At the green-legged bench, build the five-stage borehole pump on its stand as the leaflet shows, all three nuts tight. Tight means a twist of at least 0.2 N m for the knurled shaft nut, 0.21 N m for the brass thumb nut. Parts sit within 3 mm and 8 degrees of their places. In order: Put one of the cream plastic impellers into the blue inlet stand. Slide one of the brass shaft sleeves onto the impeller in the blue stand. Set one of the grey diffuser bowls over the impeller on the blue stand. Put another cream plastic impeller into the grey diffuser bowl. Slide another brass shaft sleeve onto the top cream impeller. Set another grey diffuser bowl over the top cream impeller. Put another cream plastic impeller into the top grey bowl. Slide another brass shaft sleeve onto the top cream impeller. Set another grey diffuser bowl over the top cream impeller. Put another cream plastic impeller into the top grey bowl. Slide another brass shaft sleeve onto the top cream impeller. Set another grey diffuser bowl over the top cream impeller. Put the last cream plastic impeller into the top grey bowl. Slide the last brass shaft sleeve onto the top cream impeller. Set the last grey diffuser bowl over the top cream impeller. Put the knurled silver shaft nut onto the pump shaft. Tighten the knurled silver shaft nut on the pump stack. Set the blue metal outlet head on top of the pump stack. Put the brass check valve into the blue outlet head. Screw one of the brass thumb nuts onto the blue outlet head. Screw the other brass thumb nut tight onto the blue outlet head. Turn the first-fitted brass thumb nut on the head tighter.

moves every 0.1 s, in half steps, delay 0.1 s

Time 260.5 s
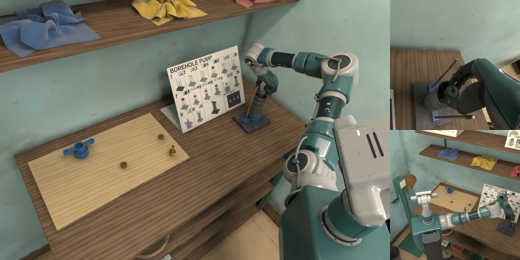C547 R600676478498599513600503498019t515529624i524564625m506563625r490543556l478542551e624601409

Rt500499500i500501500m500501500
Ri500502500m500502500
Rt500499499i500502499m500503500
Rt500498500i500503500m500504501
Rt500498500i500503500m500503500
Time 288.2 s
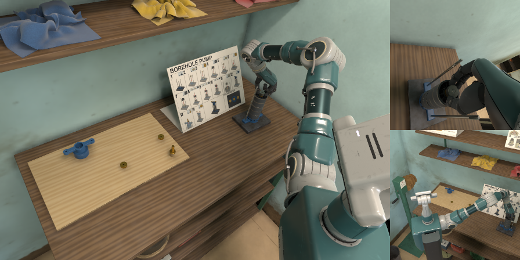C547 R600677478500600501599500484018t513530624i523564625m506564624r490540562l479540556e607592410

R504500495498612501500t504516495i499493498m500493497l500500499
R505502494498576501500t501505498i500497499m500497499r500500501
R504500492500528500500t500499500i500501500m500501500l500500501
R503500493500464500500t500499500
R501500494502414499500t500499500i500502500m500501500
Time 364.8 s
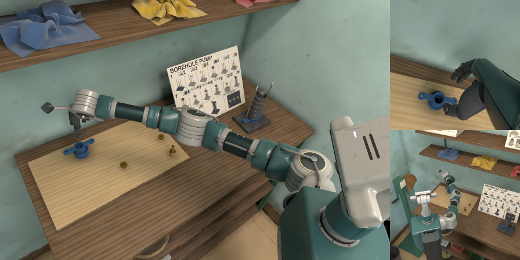C547 R416683407481598491459500591050t515514624i524579626m506580625r490540566l479539559e519643381

hold
hold
hold
hold
R502502496
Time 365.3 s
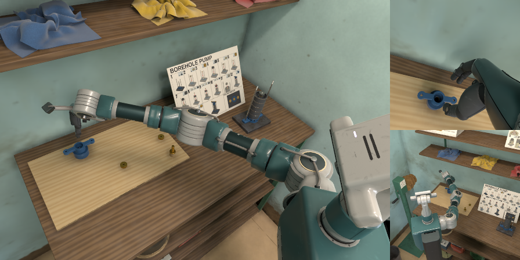C547 R416682407481598491459500591050t515514624i524579626m506580625r490540566l479539559e520643382

R503514498e498508497
R503532498e498526497
R504546499e498546497
R502550496e498554494
R504552495e498554494
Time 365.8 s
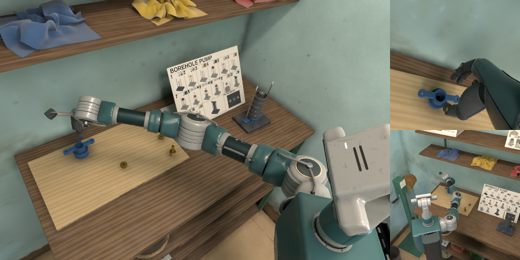C547 R416690407481598491459500591050t515514624i524579626m506580625r490540566l479539559e520648382

R504544495e496548495
R505530496e496534495
R503512498
hold
hold
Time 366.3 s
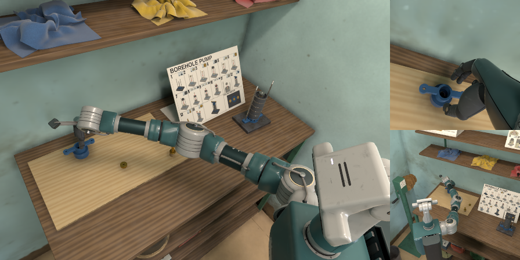C547 R416698407481598491459500591050t515514624i524579626m506580625r490540566l479539559e520659382

hold
hold
R500512497500498500500
R496526498
R493538497
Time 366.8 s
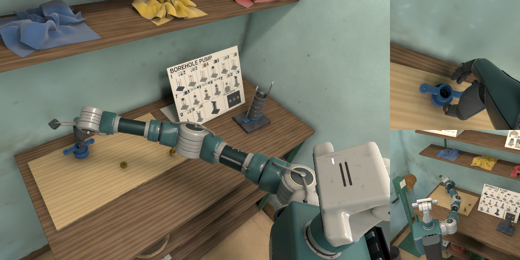C547 R416700407481598491458500591050t515514624i524579626m506580625r490540566l479539559e520659382

R493538497501498502500
R496534495
R502526496
R505514496
hold
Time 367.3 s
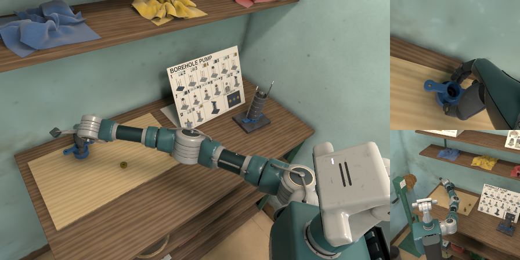C547 R414709407481598491457500590050t515514624i524579626m506580625r490540566l479539559e518662378

hold
Rt500503500i500497500m500497500
Rt500506500i500495500m500495500
Ri500494500
Rt500504500i500494500m500499500
Rt500504500i500494500m501500500
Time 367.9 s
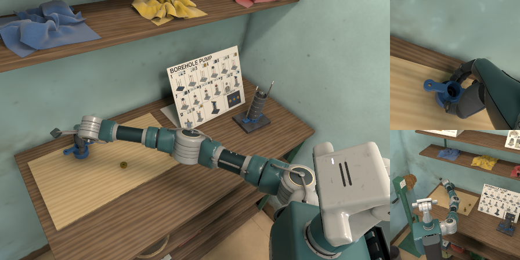C547 R414709407481598491457500590041t515519624i524574626m506577625r490540566l479539559e518662378

Ri500494500
Rt500504500i500499500
Rt500501500i499497499m500499500
Rt500505499i499495498m499496499r500500499l500501499
Rt501509498i499492498m499494498r500500497l501500498
Rt501511497i499491498m499493498l501500497
Rt501509498i499493499m500495499r500500497l501500497
Rt500506499m500499500r500500497
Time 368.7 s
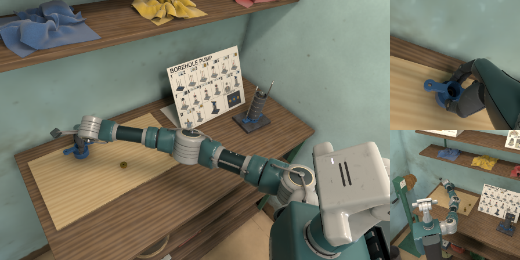C547 R414709407481598491457500590034t515523624i524571625m506572624r490540564l479539557e518662378

Rt501507499r500500497l500500498
Rt501508499i499492499m500499500r500500497l500500498
Rr500500497l500500498
Rt501509499m500498500l500501498
Ri499492498r499501498l500501498
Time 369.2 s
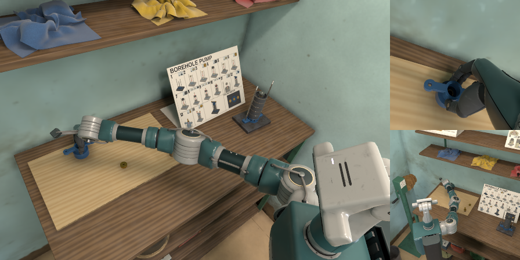C547 R414709407481598491457500590034t515523624i524570626m506572624r491540560l479539554e518662378

hold
hold
R509476499t501509498r500501498l500501499
R517456503
R542446514
R571452523t501512497i499491498m500497499r500502499l500501500
